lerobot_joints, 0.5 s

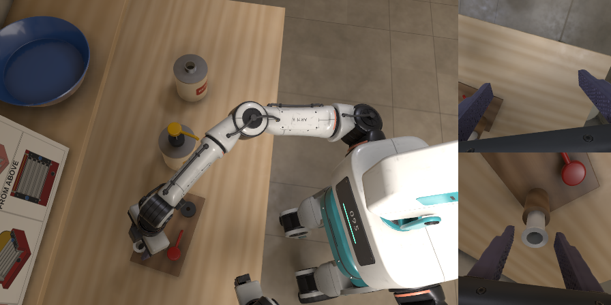R joints 103 10 -108 52 103 -67 21, 679 -72 140, 32 12 -94, -34 94 0, 60. L joints 124 35 -97 95 119 -100 66, 431 152 288, 0 0 -100, -8 100 0, 128. Torso joints 375. Base. Camera 510 95 1217, -11 -34 -93, -98 20 5
{"right_j1.pos": 102.7, "right_j2.pos": 10.2, "right_j3.pos": -108.3, "right_j4.pos": 52.2, "right_j5.pos": 102.8, "right_j6.pos": -66.6, "right_j7.pos": 20.8, "right_grip.pos": 47, "left_j1.pos": 123.8, "left_j2.pos": 34.6, "left_j3.pos": -97.1, "left_j4.pos": 94.9, "left_j5.pos": 118.6, "left_j6.pos": -99.7, "left_j7.pos": 65.9, "left_grip.pos": 100, "t1.pos": 374.6, "forward.pos": 0.0, "left.pos": 0.0, "turn_left.pos": 0.0}

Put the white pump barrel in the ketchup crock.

{"right_j1.pos": 102.8, "right_j2.pos": 10.2, "right_j3.pos": -108.2, "right_j4.pos": 52.1, "right_j5.pos": 102.8, "right_j6.pos": -66.9, "right_j7.pos": 20.8, "right_grip.pos": 0, "left_j1.pos": 123.8, "left_j2.pos": 34.7, "left_j3.pos": -97.1, "left_j4.pos": 94.9, "left_j5.pos": 118.6, "left_j6.pos": -99.7, "left_j7.pos": 65.9, "left_grip.pos": 100, "t1.pos": 374.7, "forward.pos": 0.0, "left.pos": 0.0, "turn_left.pos": 0.0}
